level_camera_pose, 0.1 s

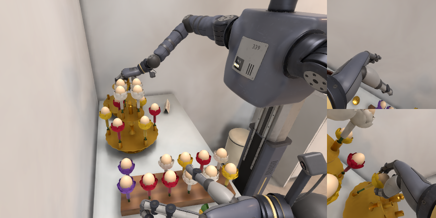R -210 455 942, -40 91 8, -88 -36 -31, 47, tips 15 16 124, 24 78 126, 6 77 125, -10 41 59, -22 41 54. L 23 284 197, -74 16 65, 67 10 74, 96, tips 15 12 123, 21 -106 124, 4 -106 125, -13 -107 122, -28 -104 102. Base. Camera 691, 2 53 85, 100 -3 0
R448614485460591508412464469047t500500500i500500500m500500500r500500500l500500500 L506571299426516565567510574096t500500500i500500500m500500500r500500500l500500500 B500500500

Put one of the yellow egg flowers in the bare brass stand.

R447616486460591509412465468032t501506499i500496499m500498500l501499501
